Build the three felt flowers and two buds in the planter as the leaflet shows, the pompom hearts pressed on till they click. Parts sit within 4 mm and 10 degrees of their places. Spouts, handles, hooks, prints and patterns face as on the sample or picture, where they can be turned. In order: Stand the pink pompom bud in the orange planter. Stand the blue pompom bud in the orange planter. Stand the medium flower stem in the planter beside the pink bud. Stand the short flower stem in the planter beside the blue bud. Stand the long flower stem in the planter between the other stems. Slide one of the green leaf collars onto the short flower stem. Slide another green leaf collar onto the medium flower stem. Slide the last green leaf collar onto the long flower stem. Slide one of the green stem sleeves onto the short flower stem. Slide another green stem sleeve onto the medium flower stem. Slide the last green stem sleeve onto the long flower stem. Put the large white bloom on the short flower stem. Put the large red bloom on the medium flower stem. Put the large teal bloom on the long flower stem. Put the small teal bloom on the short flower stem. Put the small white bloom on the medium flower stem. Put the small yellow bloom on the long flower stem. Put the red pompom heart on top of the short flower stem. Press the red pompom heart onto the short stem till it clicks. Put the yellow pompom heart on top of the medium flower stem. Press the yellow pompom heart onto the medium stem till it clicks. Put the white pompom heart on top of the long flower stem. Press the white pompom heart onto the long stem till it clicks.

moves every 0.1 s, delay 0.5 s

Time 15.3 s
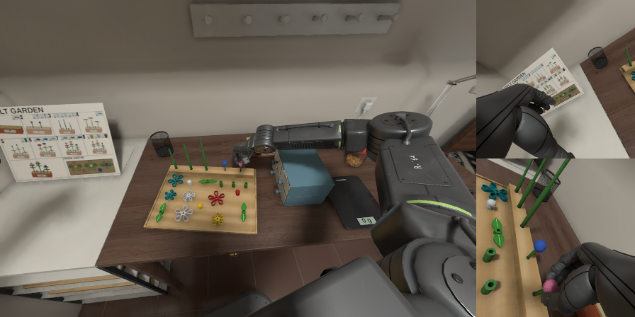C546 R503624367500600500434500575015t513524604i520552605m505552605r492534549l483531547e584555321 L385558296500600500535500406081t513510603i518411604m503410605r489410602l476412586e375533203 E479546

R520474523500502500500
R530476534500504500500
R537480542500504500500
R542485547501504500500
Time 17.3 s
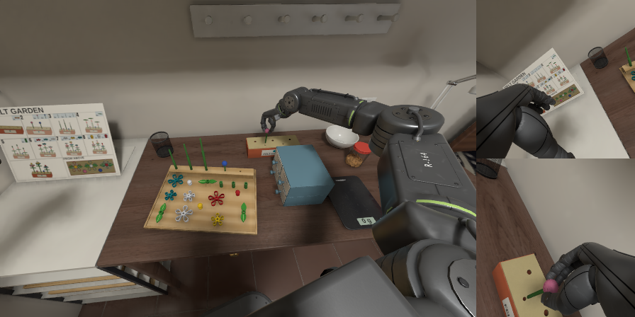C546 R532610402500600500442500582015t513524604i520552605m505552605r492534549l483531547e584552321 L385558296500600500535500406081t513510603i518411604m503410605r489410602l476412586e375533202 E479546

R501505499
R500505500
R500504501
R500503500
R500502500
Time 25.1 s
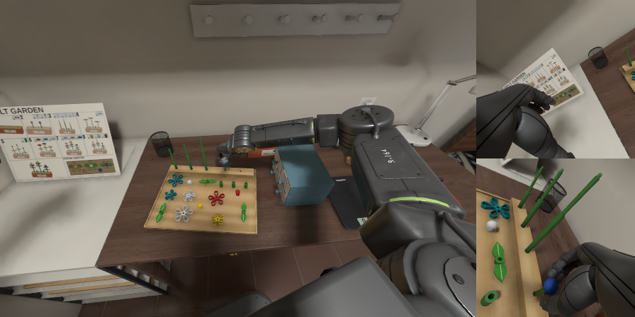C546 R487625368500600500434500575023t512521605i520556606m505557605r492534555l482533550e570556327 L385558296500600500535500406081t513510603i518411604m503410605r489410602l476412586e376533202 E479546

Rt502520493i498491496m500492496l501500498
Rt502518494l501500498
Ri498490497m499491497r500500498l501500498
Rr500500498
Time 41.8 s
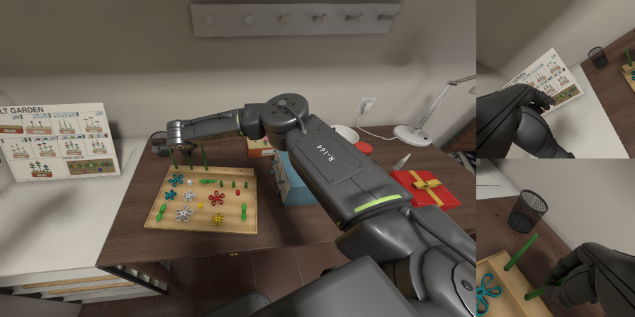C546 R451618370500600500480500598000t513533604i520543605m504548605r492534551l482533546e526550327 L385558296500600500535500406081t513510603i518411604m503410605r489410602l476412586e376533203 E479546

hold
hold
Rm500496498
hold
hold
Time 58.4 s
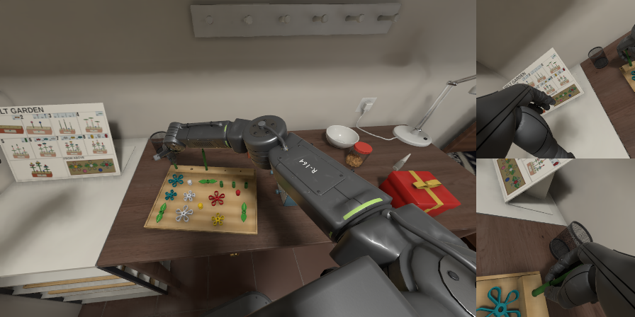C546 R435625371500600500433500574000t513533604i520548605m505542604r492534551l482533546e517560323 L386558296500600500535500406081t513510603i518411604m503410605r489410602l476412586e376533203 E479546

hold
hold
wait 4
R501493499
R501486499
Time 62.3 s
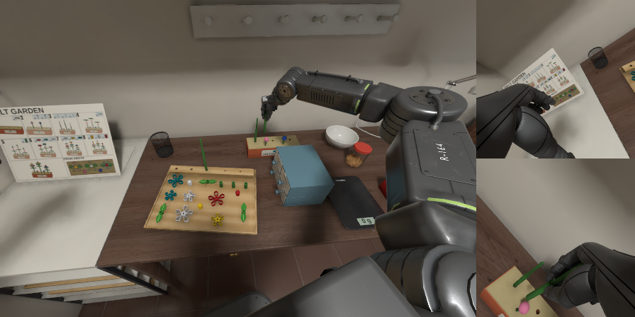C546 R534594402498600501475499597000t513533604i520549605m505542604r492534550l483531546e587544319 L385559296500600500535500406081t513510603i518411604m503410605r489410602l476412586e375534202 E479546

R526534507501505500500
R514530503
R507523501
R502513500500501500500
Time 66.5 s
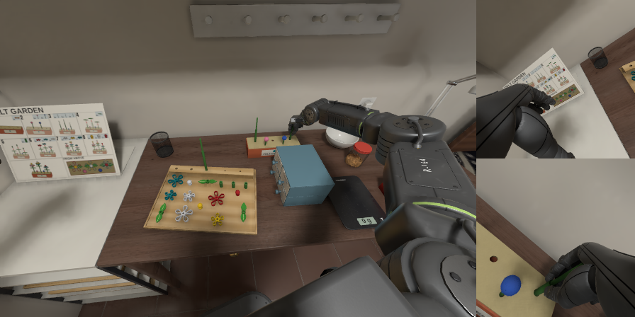C546 R563621412496600502491498600000t513533604i520549605m505542604r492534550l483531547e588557319 L385558296500600500535500406081t513510603i518411604m503410605r489410602l476412586e375533202 E479546

Rt500499500i500501500m500502500
Rt500498500i500502500m500503500
Rt500498500i500502500m500503500
Rt500494500i500506500m500508501r500500501l500500501
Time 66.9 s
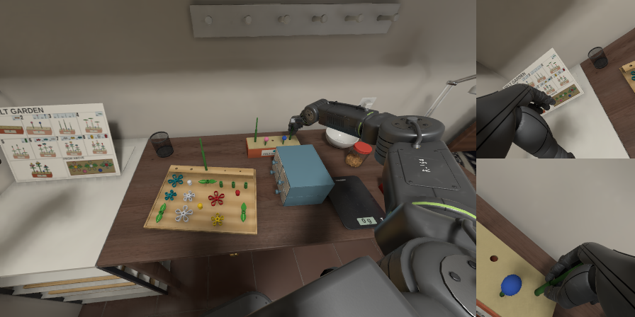C546 R563621412496600502491498600001t513532604i520549606m505542605r492534550l483531547e588557319 L385558296500600500535500406081t513510603i518411604m503410605r489410602l476412586e375533203 E479546

Rt500491500i500508500m500513501r500500502
Ri500505499r500499502
Rt500495500i500502500r500499502l500500501
hold
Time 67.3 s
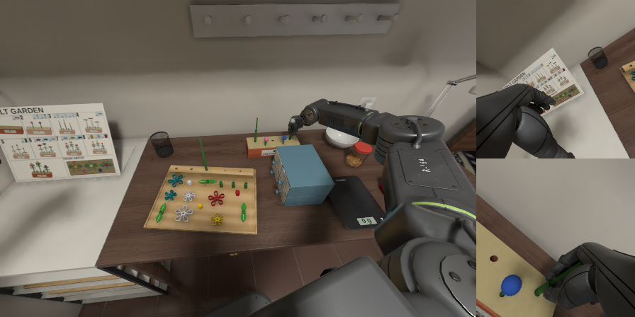C546 R563621412496600502491498600006t513530604i520551606m505545604r492534550l483531547e588557319 L385558296500600500535500406081t513510603i518411604m503410605r489410602l476412586e375533202 E479546

Rr500500502
Rt500499500l500501501
hold
Rr499500501
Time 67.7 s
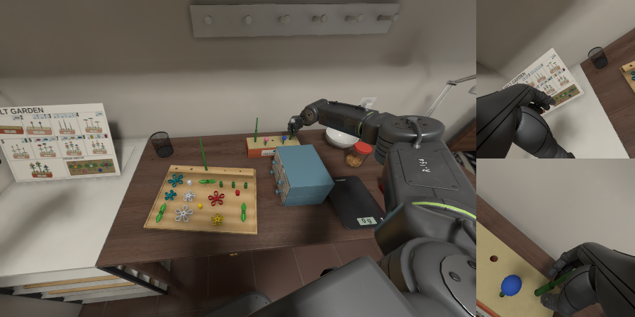C546 R563621412496600502491498600023t513522604i520558605m505557605r492533552l483531548e588557319 L385558296500600500535500406081t513510603i518411604m503410605r489410602l476412586e375533202 E479546

Rr499500501l500501501
Rr500500501
hold
Rr500501501
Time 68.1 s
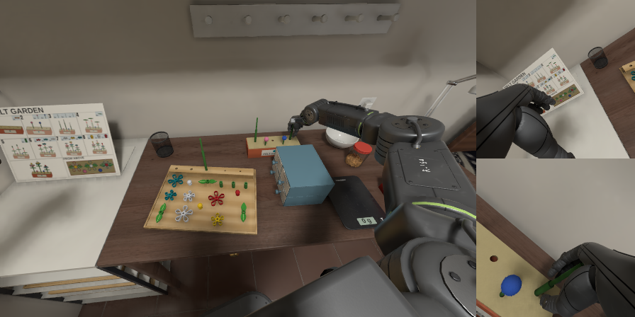C546 R563621412496600502491498600025t513521604i520558606m505558605r492533554l482532549e588557319 L385558296500600500535500406081t513510603i518411604m503410605r489410602l476412586e375533202 E479546

R500495498e499496502
R500486498e501492501
R500477498e503489500
R500471499e504489498
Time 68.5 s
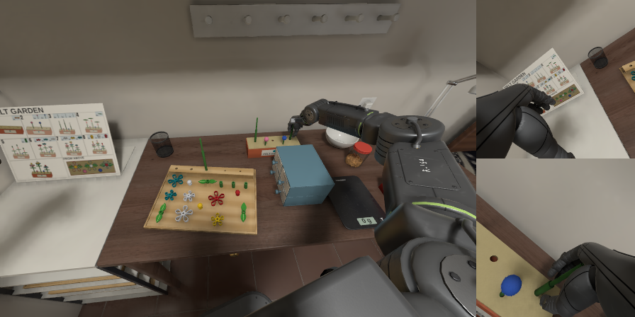C546 R563621412496600502491498600025t513521604i520558606m505558605r492533555l482533550e588557319 L385558296500600500535500406081t513510603i518411604m503410605r489410602l476412586e375533202 E479546

R501468499e504487498
R501467499
R501466499
R500467498
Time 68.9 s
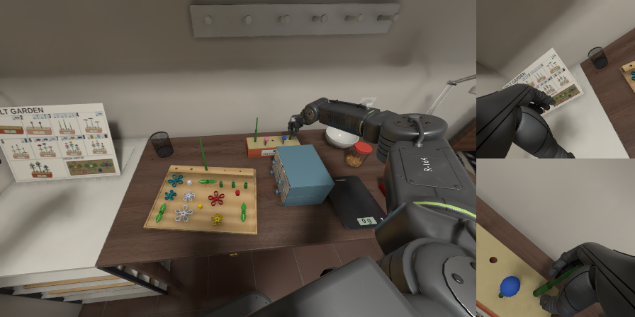C546 R563618412496600502491497600025t513521604i520558606m505558605r492534555l482533550e588555318 L385558296500600500535500406081t513510603i518411604m503410605r489410602l476412586e375533202 E479546

R494467496500499500500
R482467491500498500500
R467470484500495500500
R453475477500490500500
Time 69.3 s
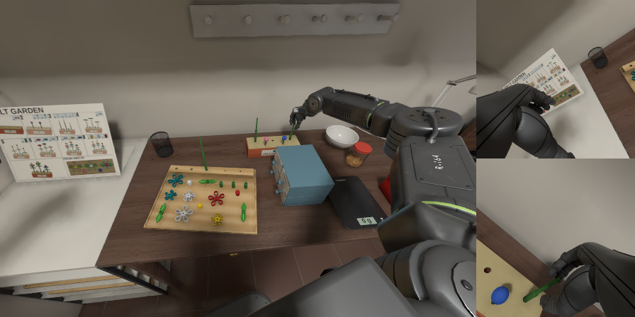C546 R563607412496600502491497600025t513521604i520558606m505558605r492534555l482533550e590550317 L385558296500600500535500406081t513510603i518411604m503410605r489410602l476412586e375533202 E479546

R443481473500487499500e498488500
R438485470499486499500
R435488470499487499500
R435489469499487500500
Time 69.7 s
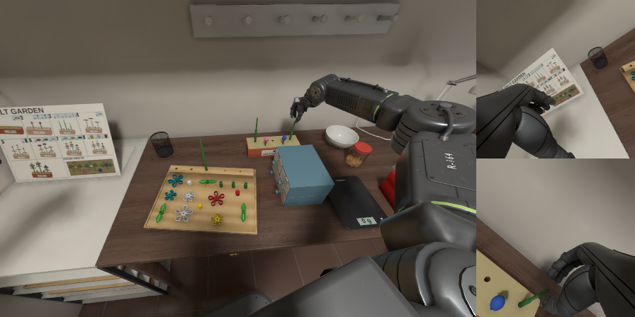C546 R557597409496600502488497599025t513521604i520558606m505558605r492534555l482533550e591547316 L385558296500600500535500407081t513510603i518411604m503410605r489410602l476412586e375533202 E479546

R435491469499488500500
R435491469500488500500e480491511
R435492469500488499500e477491512
R435492469500488499500e473489513
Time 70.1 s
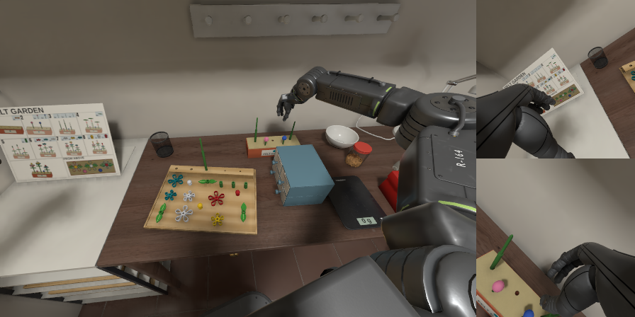C546 R537592400498600501473498596025t513521604i520558606m505558605r492534555l482533550e591543316 L385558296500600500535500406081t513510603i518411604m503410605r489410602l476412586e375533203 E479546

R435492469499488500500e471491513
R435493469499489500500e468491513
R435493469500489500500e465492513
R435493469500488500500e461493513
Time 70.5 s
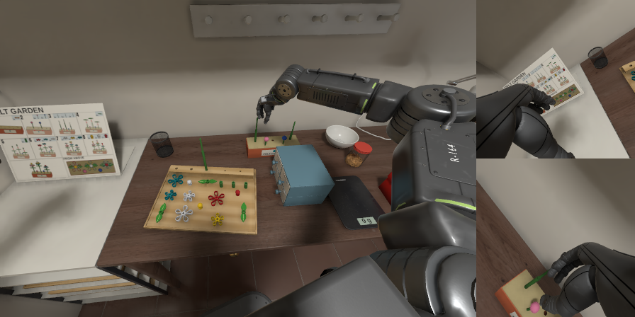C546 R516589391498600501460498592025t513521604i520558606m505558605r492534555l482533550e585541319 L385558296500600500535500406081t513510603i518411604m503410605r489410602l476412586e375533203 E479546

R436494469500487499500e459494512
R437496469500485499500e457496511
R441498471500486499500e458498509
R448501475500489500500e461499507
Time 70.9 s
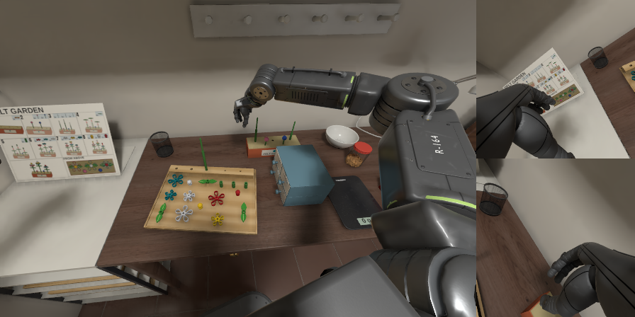C546 R498588382499600500451499587025t513521604i520558606m505558605r492534555l482533550e576538324 L385558296500600500535500407081t513510603i518411604m503410605r489410602l476412586e375533203 E479546

R460504480
R473507486500497501500
R485508491
hold
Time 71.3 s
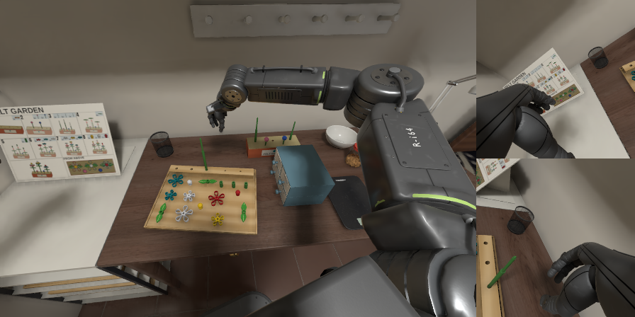C546 R475586372500600500437500577025t513521604i520558606m505558605r492534555l482533550e563536327 L385558296500600500535500407081t513510603i518411604m503410605r489410602l476412586e376533203 E479546

hold
hold
hold
hold
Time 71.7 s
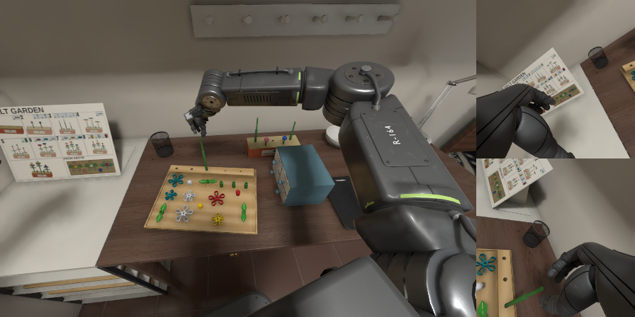C546 R466588367500600500434500575025t513521604i520558606m505558605r492534555l482533550e555536328 L385558296500600500535500407081t513510603i518411604m503410605r489410602l476412586e376533202 E479546

hold
R502500500
R503500500
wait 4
R503508501
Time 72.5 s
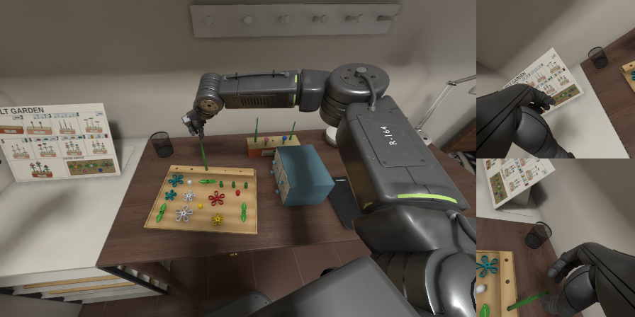C546 R466589367500600500434500575025t513521604i520558606m505558605r492534555l482533550e554537329 L385558296500600500535500406081t513510603i518411604m503410605r489410602l476412586e376533202 E479546

R505516502
R505526502
R504532501
R502535500
R502536500e496515502
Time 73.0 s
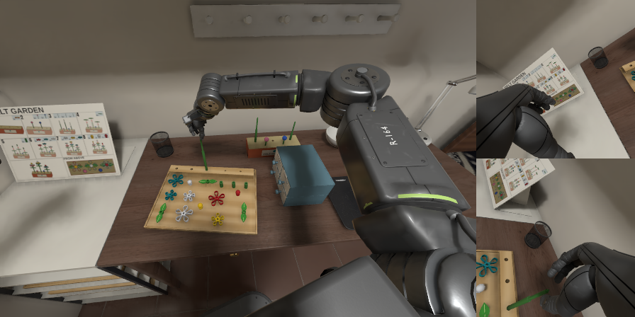C546 R466589367500600500434500575025t513521604i520558606m505558605r492534555l482533550e554537329 L385558296500600500535500406081t513510603i518411604m503410605r489410602l476412586e376533202 E479546

R501532499
R501526499
R501519499
R501514499
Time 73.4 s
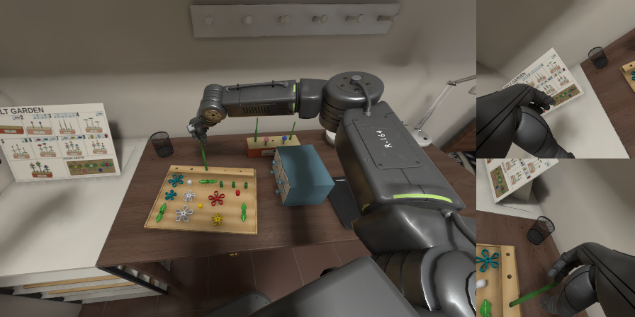C546 R467600368500600500434500575025t513521604i520558606m505558605r492534555l482533550e554542329 L385558296500600500535500406081t513510603i518411604m503410605r489410602l476412586e376533202 E479546

R501508500
hold
hold
hold
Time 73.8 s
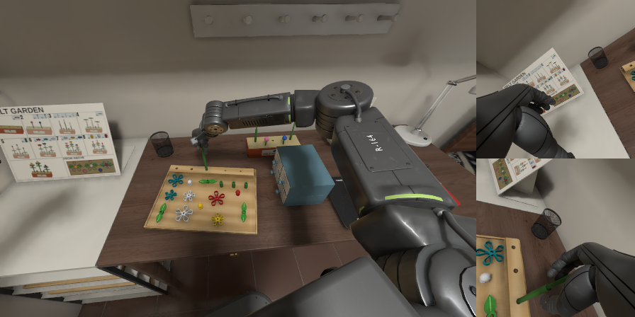C546 R467609368500600500433500575025t513521604i520558606m505558605r492534555l482533550e553546330 L385558296500600500535500406081t513510603i518411604m503410605r489410602l476412586e376533202 E479546

hold
R502491499
R502482499
R501473499
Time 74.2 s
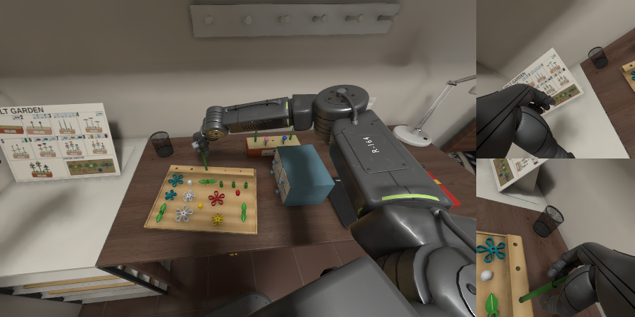C546 R467610368500600500434500575025t513521604i520558606m505558605r492534555l482533550e553547330 L385558296500600500535500406081t513510603i518411604m503410605r489410602l476412586e376533202 E479546

R501470499
R501468499
R501469499
R501468499e500484498
R501470499e499485498
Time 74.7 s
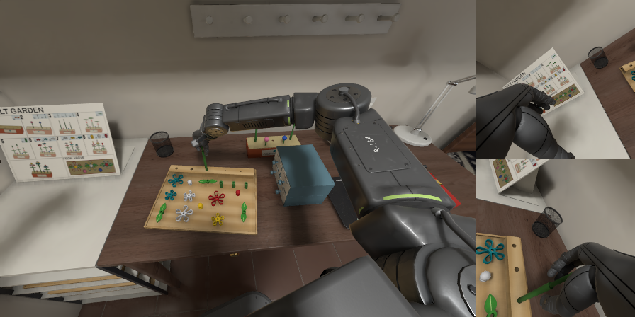C546 R467605368500600500434500575025t513521604i520558606m505558605r492534555l482533550e554545330 L385558296500600500535500406081t513510603i518411604m503410605r489410602l476412586e376533202 E479546

R501474501e499487498
R501480502
hold
R501494501
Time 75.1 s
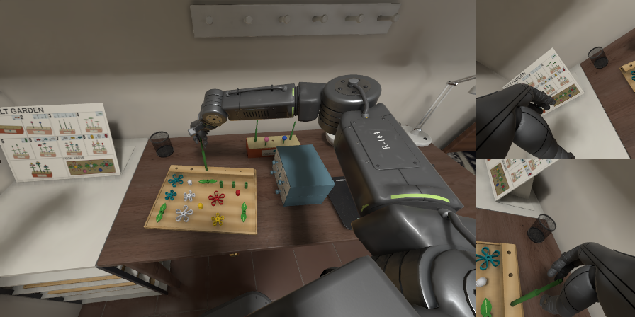C546 R467596368500600500434500575025t513521604i520558606m505558605r492534555l482533550e555541329 L385558296500600500535500406081t513510603i518411604m503410605r489410602l476412586e376533202 E479546

hold
hold
hold
R501508500
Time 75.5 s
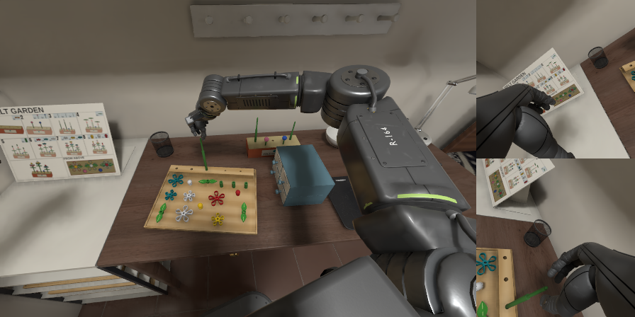C546 R467589369500600500434500575025t513521604i520558606m505558605r492534555l482533550e555537329 L385558296500600500535500406081t513510603i518411604m503410605r489410602l476412586e376533203 E479546

R501518500
R501528500
R501533499
R501535499
R501535499e495515502
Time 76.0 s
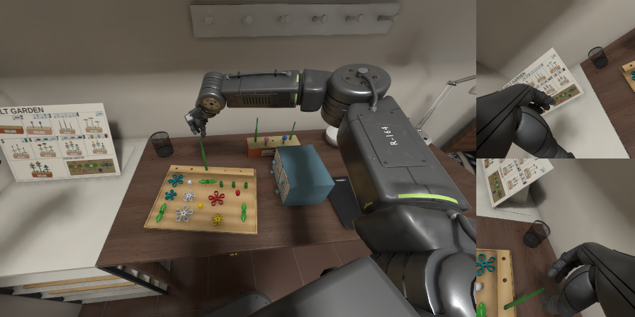C546 R467589369500600500434500575025t513521604i520558606m505558605r492534555l482533550e555537329 L385558296500600500535500406081t513510603i518411604m503410605r489410602l476412586e376533202 E479546

R501531499
R501525499
R501518499
R502513499
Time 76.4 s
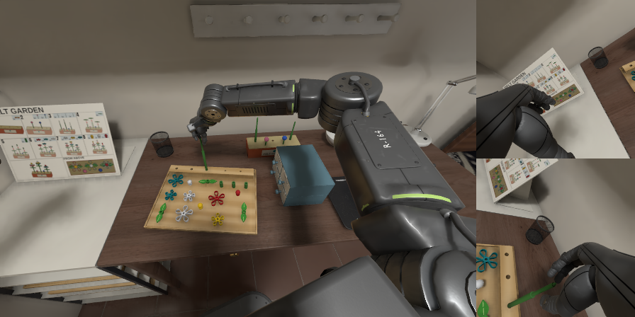C546 R467599369500600500434500575025t513521604i520558606m505558605r492534555l482533550e554542329 L385558296500600500535500406081t513510603i518411604m503410605r489410602l476412586e376533202 E479546

R502507500
hold
R501501499
R501500499
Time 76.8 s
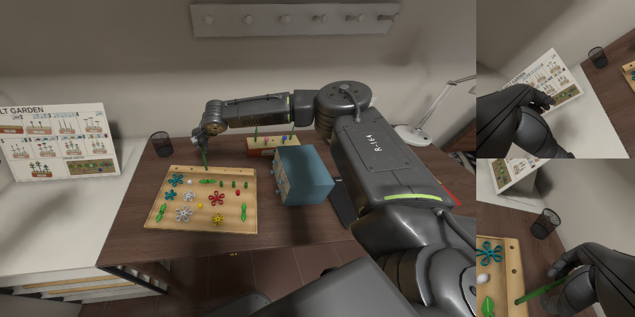C546 R467608369500600500434500575025t513521604i520558606m505558605r492534555l482533550e553545330 L385558296500600500535500406081t513510603i518411604m503410605r489410602l476412586e376533202 E479546

hold
hold
Rt500504500i500494500m500494500
hold
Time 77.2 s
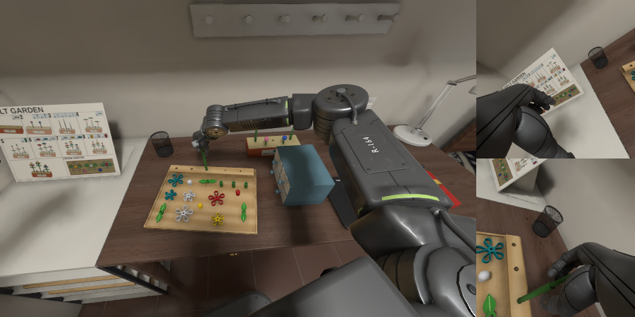C546 R467610369500600500434500575025t513521604i520558606m505558605r492534555l482533550e553547330 L385558296500600500535500406081t513510603i518411604m503410605r489410602l476412586e376533202 E479546

Ri500494500m500494500
Rt500504500i500494499m500494499
Ri500494500m500494500
Rt500503500i500494500m500495500
Rt500504500i499495500m500495500
Ri499495500m500495500
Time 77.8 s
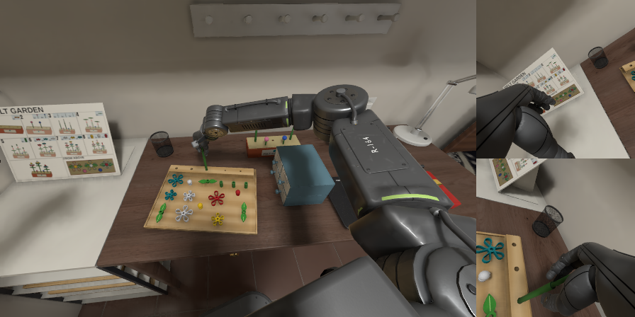C546 R467610369500600500434500575016t513524604i520552606m505552606r492534555l482533550e553547330 L385558296500600500535500406081t513510603i518411604m503410605r489410602l476412586e376533203 E479546

Rt500501500m500498500
Rt500504498i499497498m500498498
Rt501510497i499496498m499497498r500500497l500500498
Rt501512496m499496497
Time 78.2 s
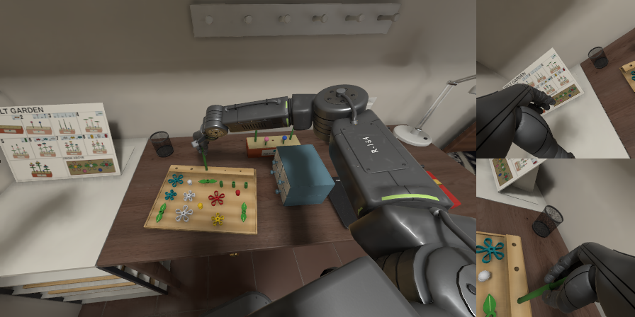C546 R467610369500600500434500575006t513528604i520546606m506546606r492534555l482533550e553547330 L385558296500600500535500406081t513510603i518411604m503410605r489410602l476412586e376533203 E479546

Ri499495498l501500498
Rt501509497m500495498r500500498l501501498
Ri498494498r500500498
Rr500500498l500500498
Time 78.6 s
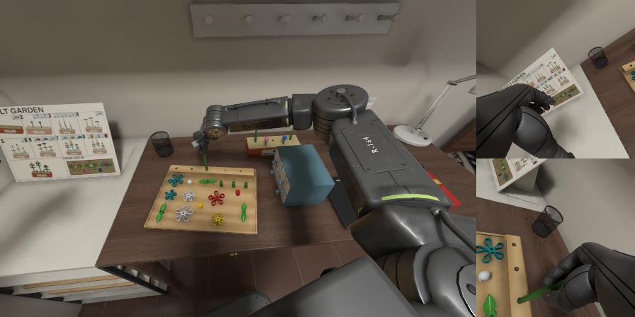C546 R467610369500600500434500575003t512528604i520544605m505544605r492534555l482533549e553547330 L385558296500600500535500406081t513510603i518411604m503410605r489410602l476412586e376533203 E479546

hold
Rm500496498r500500498l500500498
Rl501499500
Ri499496498m500498499
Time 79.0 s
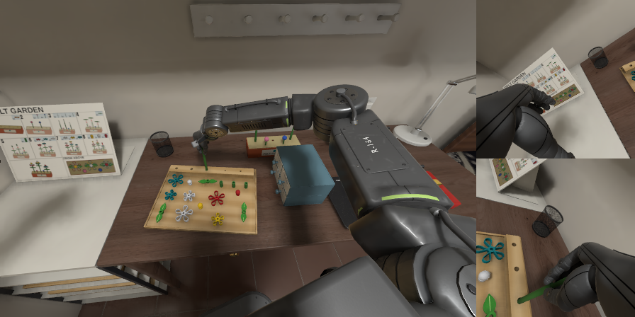C546 R467610369500600500434500575002t513530604i520544606m505544605r492534551l483534546e553547330 L385558296500600500535500406081t513510603i518411604m503410605r489410602l476412586e376533202 E479546

hold
Ri499495498
hold
Rm500497498
hold
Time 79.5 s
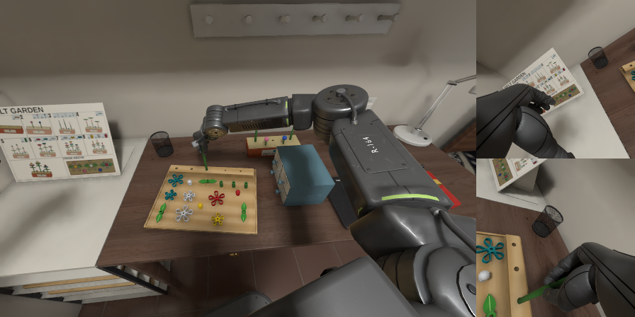C546 R467610369500600500434500575002t513530604i520545606m505544605r492534549l483533545e553547330 L385558296500600500535500406081t513510603i518411604m503410605r489410602l476412586e376533202 E479546

hold
hold
hold
R501493499
R501486499
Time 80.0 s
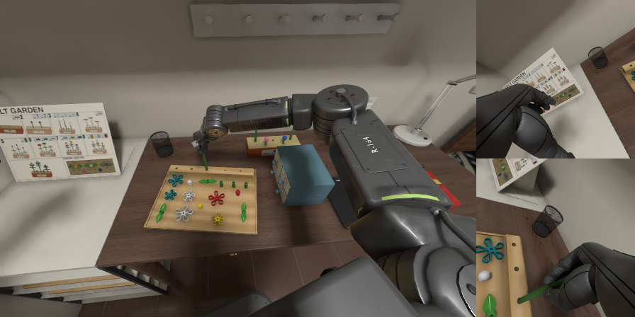C546 R467610369500600500434500575002t513530604i520545606m506544605r492534549l483533545e553547330 L385558296500600500535500406081t513510603i518411604m503410605r489410602l476412586e376533202 E479546

R501480499
R502478500
R506475502
R513473505
R527471513500501500500e521487496
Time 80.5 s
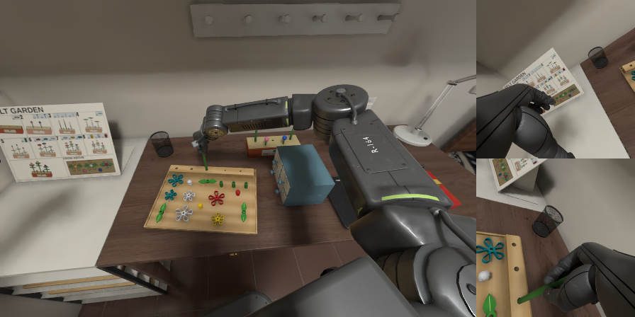C546 R467609369500600500434500575002t513530604i520545606m506544605r492534549l483533545e553546330 L385558296500600500535500406081t513510603i518411604m503410605r489410602l476412586e376533202 E479546

R542472522e530487494
R555475529499502500500
R561478533499503500500
R564480534
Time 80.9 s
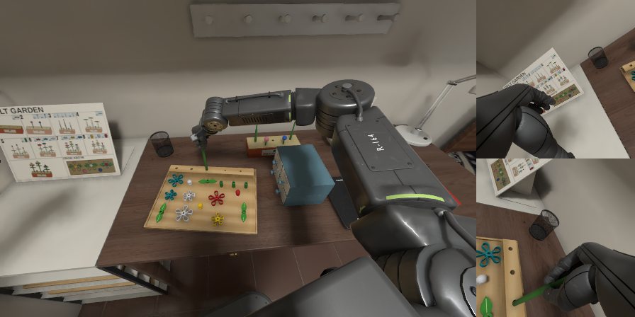C546 R468601370500600500434500575002t513530604i520545606m506544605r492534549l483533545e555543329 L385558296500600500535500406081t513510603i518411604m503410605r489410602l476412586e376533203 E479546

R565481535500503500500
R565482535e530502490
R565484535500502500500e525499490
R566484534500502500500e522502491
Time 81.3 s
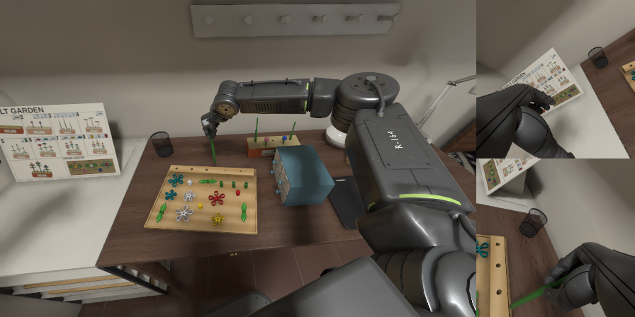C546 R483593378500600500435500576002t513530604i520545606m506544605r492534549l483533545e566540327 L386558296500600500535500406081t513510603i518411604m503410605r489410602l476412586e376533203 E479546

R566485535500503499500e517503492
R566487535500503499500e512503494
R565490535500503499500
R562498533500503500500
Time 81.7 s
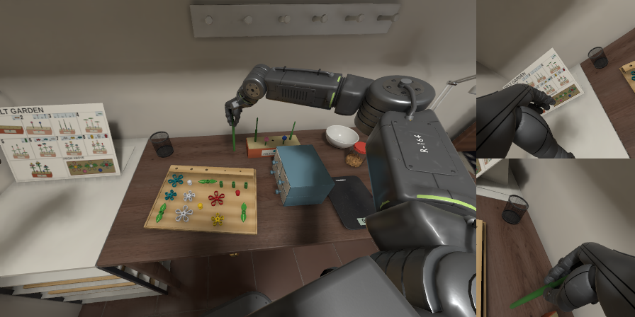C546 R501588388499600500437500577002t513530604i520545606m506544605r492534549l483533545e576540324 L385558296500600500535500406081t513510603i518411604m503410605r489410602l476412586e375533202 E479546

R557508530500503500500
R545521523
R531531515501502499500
R517531508
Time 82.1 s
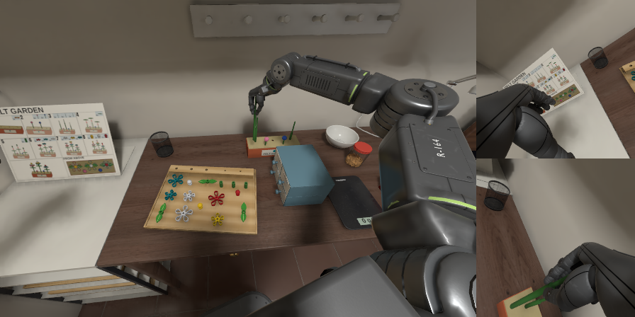C546 R522584400500600499439501579002t513530604i520545606m506544605r492534549l483533545e581541322 L385558296500600500535500406081t513510603i518411604m503410605r489410602l476412586e375533203 E479546

R508525503
R503514500
hold
R500502498
